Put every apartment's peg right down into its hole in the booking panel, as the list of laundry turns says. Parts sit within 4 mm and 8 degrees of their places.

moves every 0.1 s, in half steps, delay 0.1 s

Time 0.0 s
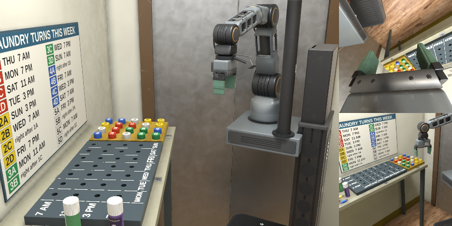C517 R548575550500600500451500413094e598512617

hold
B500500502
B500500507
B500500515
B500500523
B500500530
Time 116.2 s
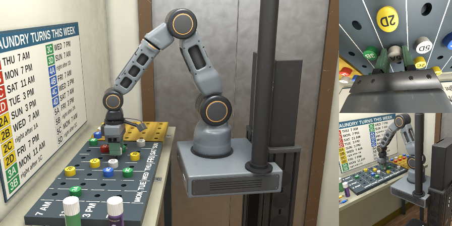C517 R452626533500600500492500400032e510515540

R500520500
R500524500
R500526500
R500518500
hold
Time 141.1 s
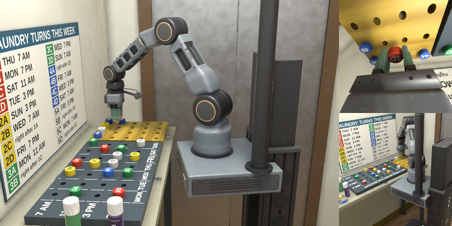C517 R442617605500600500492500400032e502522567

R506498395
R506500395
R505500397
R505500397
R504500395
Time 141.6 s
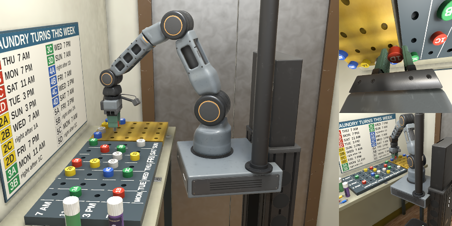C517 R443616576500600500492500400032e507516555

R504500395
R506500395
R506500395
R505500397
R504500395
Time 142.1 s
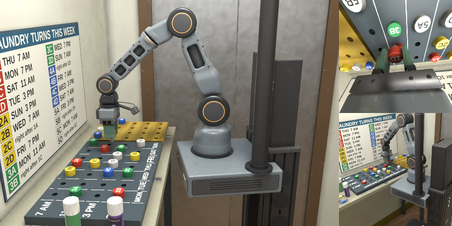C517 R445616547500600501492501400032e511514546

R504500393
R504500395
R504500395
R504500395
R505500393
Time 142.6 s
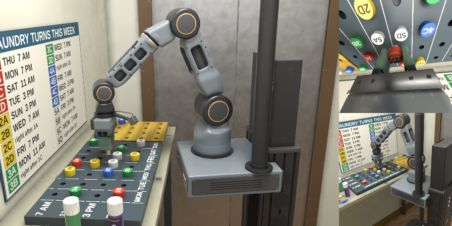C517 R446616519500600501492501400032e511514537

R504502395
R504504400
R503504409
R503508426
R503510443
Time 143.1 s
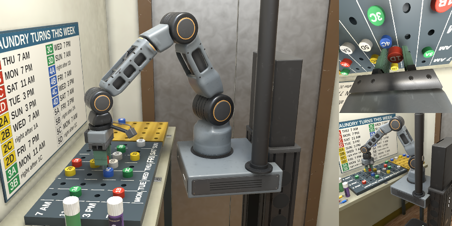C517 R448617492500600501492501400032e508517527

R501512463
R500512478
hold
R499502498
hold
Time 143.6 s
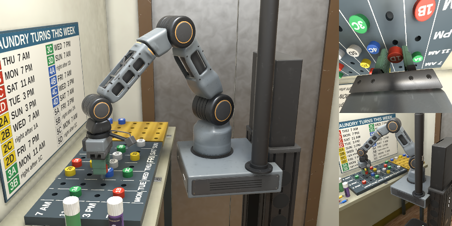C517 R448620485500600500492500400032e505520522

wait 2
R500510500
R500522500
R500526500
R500524500
R498520501
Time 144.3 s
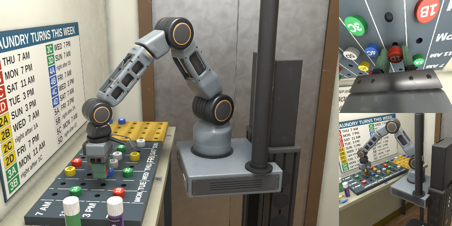C517 R448624485500600500492500400032e503521521

R498520501
R500520500
R500520500
R500524500
R500526500
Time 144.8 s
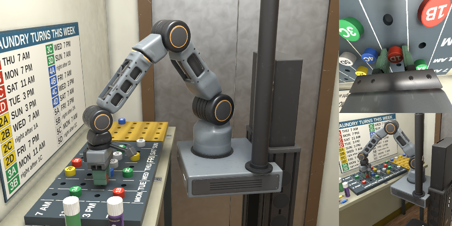C517 R448629485500600500492500400032e501523520

R500518500
hold
R500514500
hold
R500514500500500500510
R500508500500500500509
R500504500500500500513
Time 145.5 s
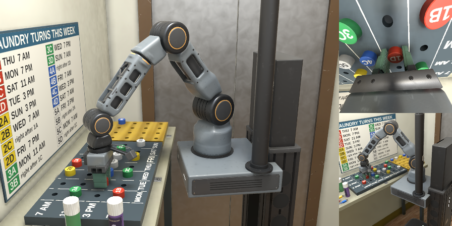C517 R448631485500600500492500400032e500524519

R500502500
hold
hold
R500498500
R500486500
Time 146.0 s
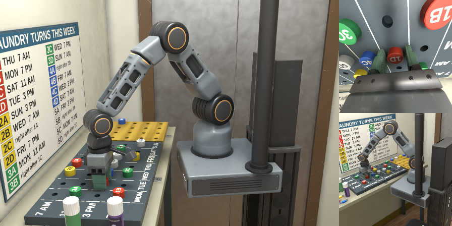C517 R448631485500600500492500400045e500524519

R500474500
R500464504
R500460511
R497464531
R498474556
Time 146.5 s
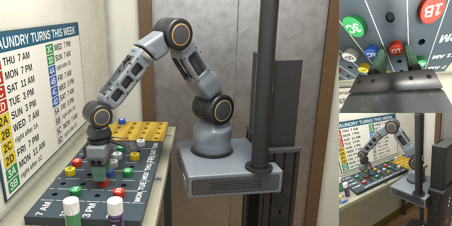C517 R448624486500600500492500400045e503521522

R496486583
R496496600
R495500607
R495500609
R495500609
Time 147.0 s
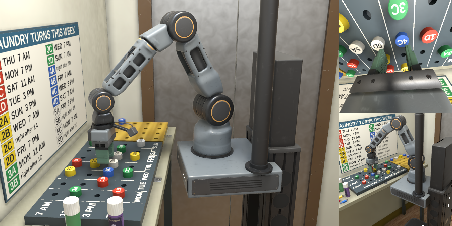C517 R447620509500600500492500400045e508516532

R496502611
R493500610
R495500609
R495500609
R495502609
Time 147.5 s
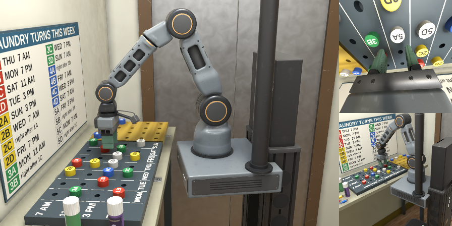C517 R446620539500600500492500400045e510514542

R494502612
R494500612
R496500611
R495500609
R493500610
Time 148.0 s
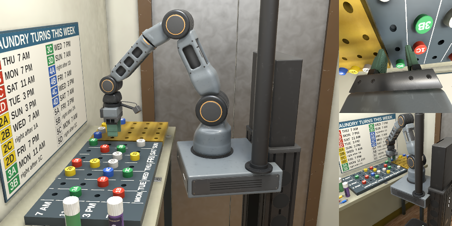C517 R445620569500600499492499400045e508516552

R494502612
R495502609
R495500609
R494500612
R495502607
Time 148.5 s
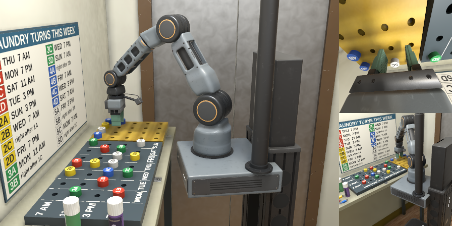C517 R444620598500600499492499400045e503520564

R495502603
R497504596
R496508579
R497512559
R497512537
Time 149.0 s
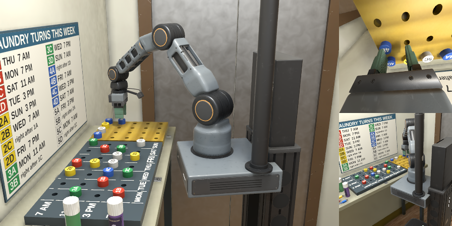C517 R443621625500600499492499400045e498528578

R497510520
R499506509
hold
hold
R499500498
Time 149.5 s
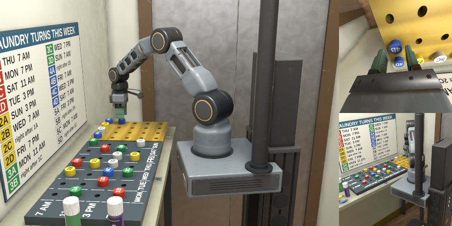C517 R443623631500600500492500400045e497532581

hold
hold
hold
R500512500
R499524498
R497530499
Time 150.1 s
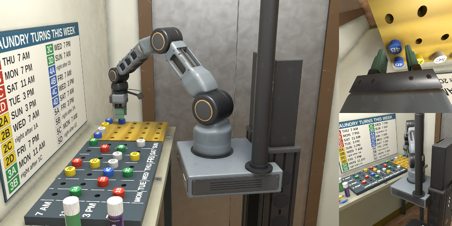C517 R442624630500600500492500400045e497532581

R500530500500500500478
R500522500
R500512500
hold
hold
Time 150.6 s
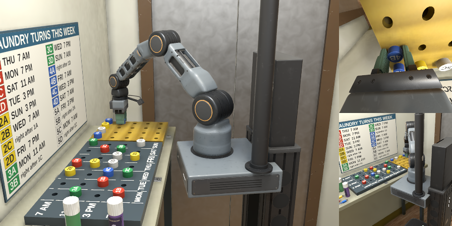C517 R442630631500600500492500400033e495534583

R500502500500500500490
R500502500500500500490
hold
R499494498
R499484498
R502470499
R501462497
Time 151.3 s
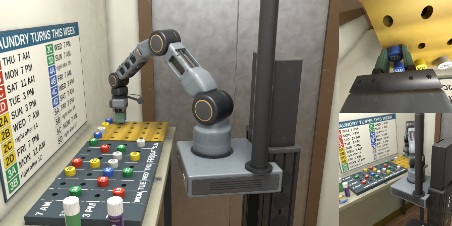C517 R442628630500600500492500400032e495534582

R498458490
R494460479
R491464461
R488470440
R481484419
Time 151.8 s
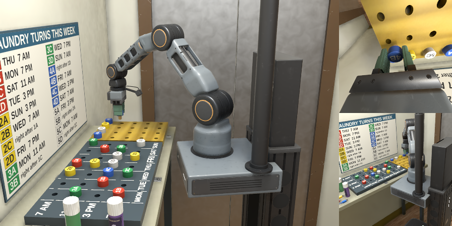C517 R441618624500600500492500400032e498528577

R477496404
R475500398
R476498395
R476500395
R476500395
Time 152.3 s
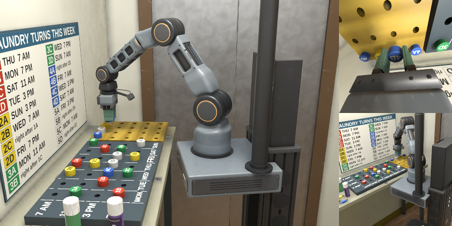C517 R435616597500600501492501400032e499523565

R475500398
R477500397
R476500395
R476500395
R475500398
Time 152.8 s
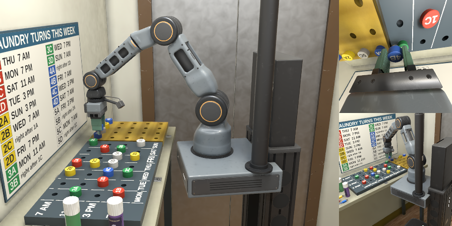C517 R428616568500600501492501400032e498521554

R475500398
R477502402
R480504409
R484508427
R487510445
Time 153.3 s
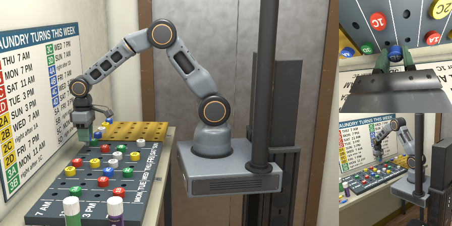C517 R422617542500600501492501400032e494522544

R491512465
R495512481
hold
R500502500
hold
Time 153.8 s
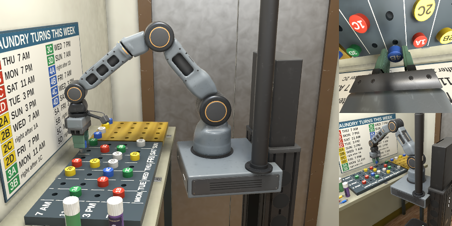C517 R420620535500600500492500400032e492524540

hold
R500500500
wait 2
R500508500
R500518500
R500524500
R498524501
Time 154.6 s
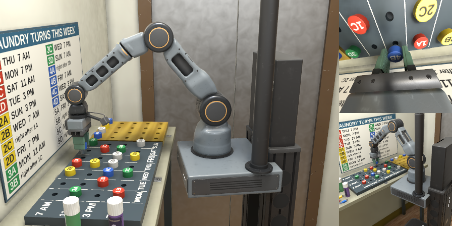C517 R420621535500600500492500400032e491525540

R500522500
R500518500
R500518500
R500520500
R500526500
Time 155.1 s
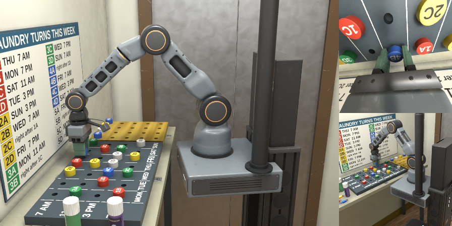C517 R420627535500600500492500400032e488527540

R500526500
R500516500
hold
hold
R500508500498500501510
R500504500500500500513
